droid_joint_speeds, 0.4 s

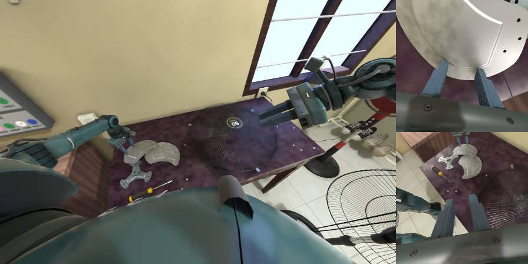R joints 113 60 -114 112 -39 48 -60, 418 -117 1132, 0 77 -64, 100 0 0, 24. L joints 38 53 -55 55 75 -67 74, 451 485 764, -1 -6 -100, -98 19 -1, 44. Torso joints 470. Base. Head 11 49. Camera 103 12 1395, 65 13 -75, 20 -98 0

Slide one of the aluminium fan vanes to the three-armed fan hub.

[0.00, 0.00, 0.00, 0.00, 0.00, 0.00, 0.00, 0.78, -0.05, 0.05, 0.03, 0.03, 0.02, -0.01, 0.19, 0.60, 0.000, 0.000, 0.000, 0.000, 0.00, 0.00]
